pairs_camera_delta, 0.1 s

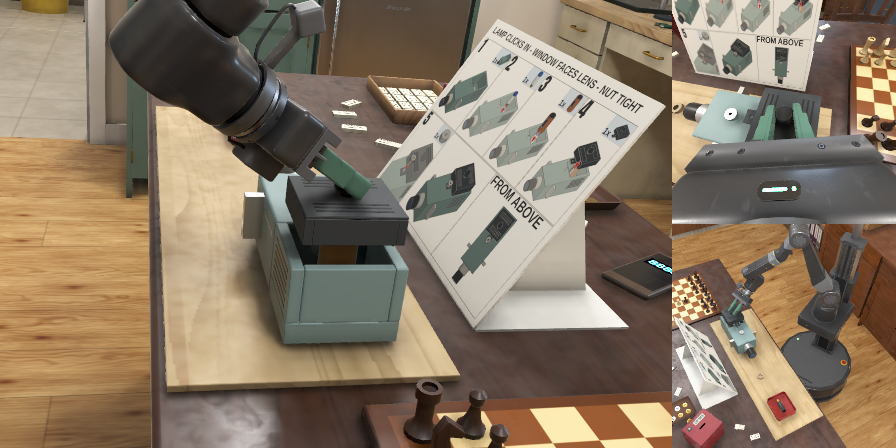R 11 -43 752, 63 44 64, 49 42 -76, 25. Base. Camera 443, 12 -90 -42

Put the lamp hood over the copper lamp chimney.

position x=-1 y=+2 z=+1 rotation rx=+0.2 ry=+0.3 rz=+0.0 grip=-13 | base forward=+0 left=+0 turn_left=+0.0
